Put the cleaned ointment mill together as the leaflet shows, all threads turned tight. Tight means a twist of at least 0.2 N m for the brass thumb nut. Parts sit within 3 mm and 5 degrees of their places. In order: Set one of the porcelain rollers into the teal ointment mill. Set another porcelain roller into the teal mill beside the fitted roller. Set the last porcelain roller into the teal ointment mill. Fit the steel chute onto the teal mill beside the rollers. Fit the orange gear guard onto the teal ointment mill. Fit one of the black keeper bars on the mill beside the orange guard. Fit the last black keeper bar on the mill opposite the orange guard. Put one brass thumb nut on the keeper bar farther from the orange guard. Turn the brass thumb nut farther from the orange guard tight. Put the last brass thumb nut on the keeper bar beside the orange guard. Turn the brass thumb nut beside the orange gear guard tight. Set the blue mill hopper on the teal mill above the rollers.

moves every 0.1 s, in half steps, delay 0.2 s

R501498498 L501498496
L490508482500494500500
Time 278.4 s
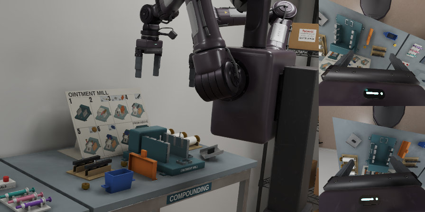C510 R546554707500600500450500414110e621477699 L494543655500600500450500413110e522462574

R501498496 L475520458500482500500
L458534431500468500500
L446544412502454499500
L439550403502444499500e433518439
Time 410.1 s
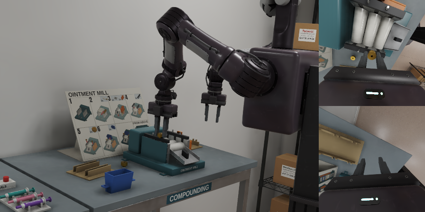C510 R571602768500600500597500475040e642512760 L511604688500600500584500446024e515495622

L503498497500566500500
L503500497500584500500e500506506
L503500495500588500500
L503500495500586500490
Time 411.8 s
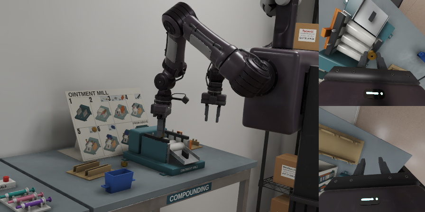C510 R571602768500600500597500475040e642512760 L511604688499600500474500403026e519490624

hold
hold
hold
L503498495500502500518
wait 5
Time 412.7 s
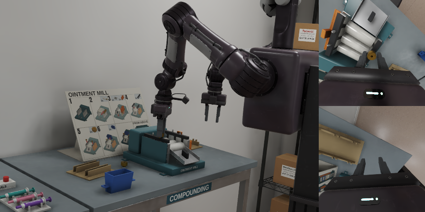C510 R571602768500600500597500475040e642512760 L511604688500600500473500404044e519490624

L499486498500494500500
L499464498500486500500
L488458495500464500500
L468470491500430500500
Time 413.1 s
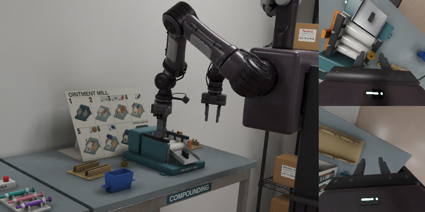C510 R571602768500600500597500475040e642512760 L511602688500600500476500403044e519489623

L453490489502406499500
L450510488502398499500e457554484
L453522489500398500500e457564488
L459524489500398500500
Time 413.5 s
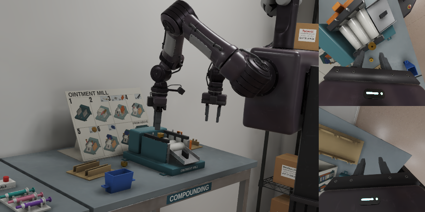C510 R571602768500600500597500475040e642512760 L504597687500600500532500405044e513494618

L464524490500396500500
L465524490500396500500
L465526490500396500500
L464526490501396502500
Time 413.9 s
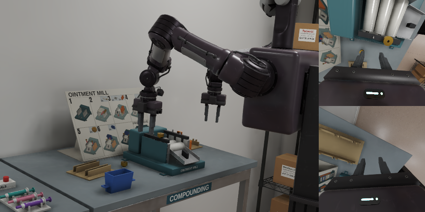C510 R571602768500600500597500475040e642512760 L494603685500600500590500457044e507505616

L465528490501398502500
L465530490500398500500e491540505
L466532491500396500500e495538512
L469536493501396502500e496538507
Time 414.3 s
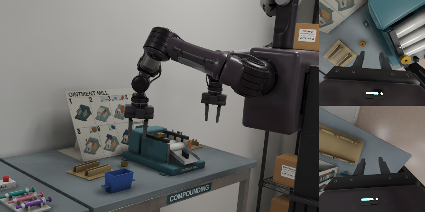C510 R571602768500600500597500475040e642512760 L486609683500600500594500535044e504514616

L472540492501402502500
L477542492500410500500
L484542494500428500500
L493540496502454501500
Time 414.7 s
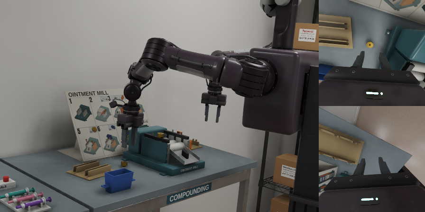C510 R571602768500600500597500475040e642512760 L479618682500600500543500590044e503524617

L499526496502478501500
L501510496500492500500
hold
hold
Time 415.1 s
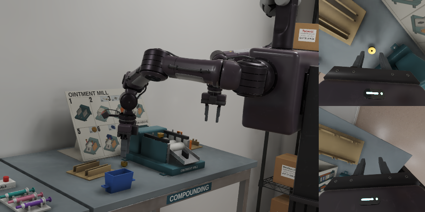C510 R571602768500600500597500475040e642512760 L477626682500600500513500599044e503529617

hold
L501516496
L501536496
L501540496
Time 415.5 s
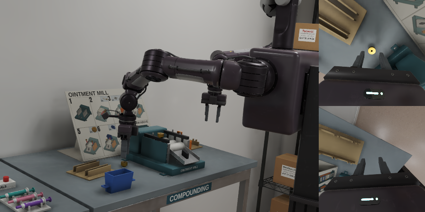C510 R571602768500600500597500475040e642512760 L477626682500600500513500599044e503529617

L501532498
L501516498
hold
L501498498
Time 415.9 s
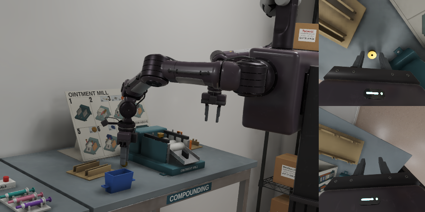C510 R571602768500600500597500475040e642512760 L477634682500600500513500599044e503534619

hold
L501498498501500502474
hold
hold
hold
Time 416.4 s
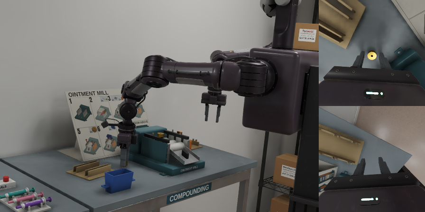C510 R571602768500600500597500475040e642512760 L477634682499600500513500599044e503533619

hold
hold
L501494496
L501472496500492500500
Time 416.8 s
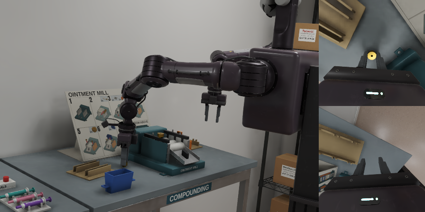C510 R571602768500600500597500475040e642512760 L477634682499600500513500599024e503533619

L501444498500478500500
L503418497499458498500e496462493
L508398500501440498500e500444492
L521392506500426500500e509424502
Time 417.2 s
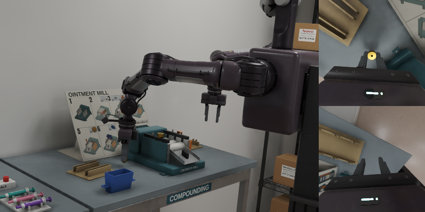C510 R571602768500600500597500475040e642512760 L477626682499600500501500600024e502528616

L538396514500418500500e517422514
L559412524499412498500e523430520
L577432533499410498500e528440529
L589456540500410500500e523468535
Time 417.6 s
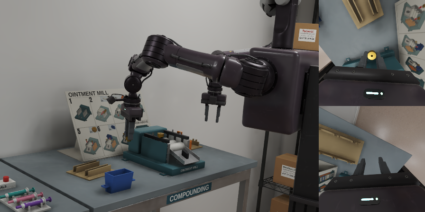C510 R571602768500600500597500475040e642512760 L483603685499600501446499584024e505511616

L594472542500408500500e522484539
L597478544499408498500e531478547
L597480546501410498500e539472553
L602486546502414499500e539480553
